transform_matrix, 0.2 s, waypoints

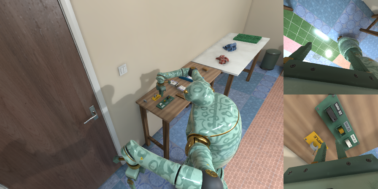R 496 -410 85, 1 0 -100, -73 69 0, 28. L 334 462 309, 0 0 -100, 0 -100 0, 110. Base. Camera 110 735 1083, 36 -69 -63, -92 -38 -11
right matrix: -0.687 -0.727 0.007 0.496 -0.727 0.687 0.003 -0.410 -0.007 -0.004 -1.000 0.085; gripper: 0.028
left matrix: 1.000 0.001 -0.001 0.334 0.001 -1.000 0.001 0.462 -0.001 -0.001 -1.000 0.309; gripper: 0.110
base: 0.000 0.000 0.000

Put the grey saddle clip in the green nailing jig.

right matrix: -0.895 -0.446 0.019 0.549 -0.446 0.895 -0.004 -0.391 -0.015 -0.012 -1.000 0.086
left matrix: 1.000 0.001 0.000 0.333 0.001 -1.000 0.001 0.462 0.000 -0.001 -1.000 0.310
